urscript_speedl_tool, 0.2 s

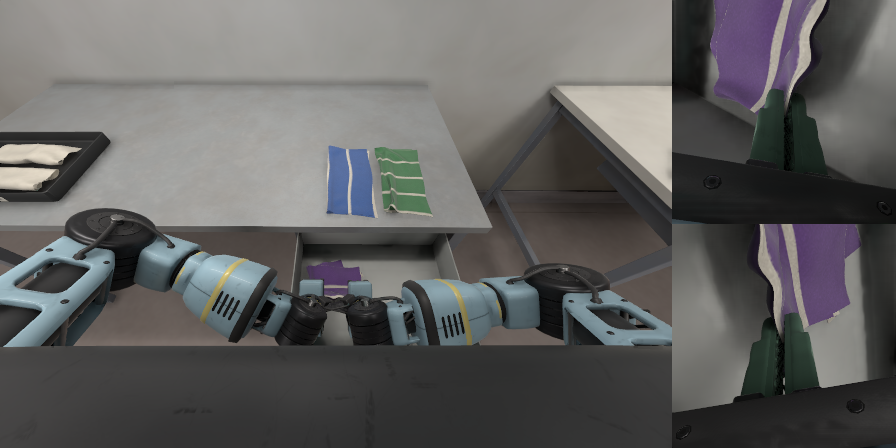R 44 602 192, -7 85 52, 0 -52 86, 4. L -45 601 196, 7 85 52, 0 52 -86, 3. Base. Head 0 55. Camera 1307, 0 82 57, 100 0 0

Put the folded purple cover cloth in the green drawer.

speedl(in_tool([-0.001, -0.024, 0.006, 0.12, 0.00, 0.00]), a=5) # right
rq_move(254) # right
speedl(in_tool([0.002, 0.025, 0.008, -0.10, -0.01, -0.05]), a=5) # left
rq_move(255) # left
set_base([0.000, 0.000, 0.00])
set_head([0.00, 0.00])
